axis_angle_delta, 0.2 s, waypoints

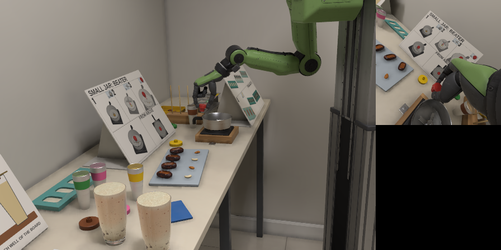R 410 -212 146, 14 -1 -99, 98 -13 14, 14, tips 15 26 125, 15 65 125, 6 44 66, -10 42 58. Base. Camera 621 1272 510, -10 -95 -28, -99 11 -5

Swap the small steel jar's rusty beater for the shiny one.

position: -3.7 -2.4 0.1; rotation: -0.06 0.76 -0.65 4.6; gripper: 0.0; thumb: 0.1 0.7 -0.1; index: 0.1 -0.6 -0.1; middle: 0.0 0.0 0.0; ring: 0.0 0.0 0.0
base: 0.0 0.0 0.0
